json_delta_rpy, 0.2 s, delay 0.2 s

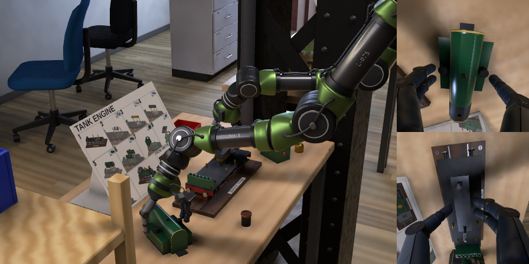R 611 -2 970, 0 0 -100, -100 0 0, 38, tips 0 -28 145, 12 27 147, -12 27 147. L 613 367 901, 0 0 -100, 50 86 0, 99, tips 0 58 145, 12 -57 146, -12 -58 147. Base. Camera -81 1423 1756, 44 -79 -42, -88 -48 -2

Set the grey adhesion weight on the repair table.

{"right": {"position": {"x": 0.3, "y": 0.1, "z": 0.1}}, "left": {"position": {"x": 0.4, "y": 0.4, "z": 13.9}, "grip": 0.80}}
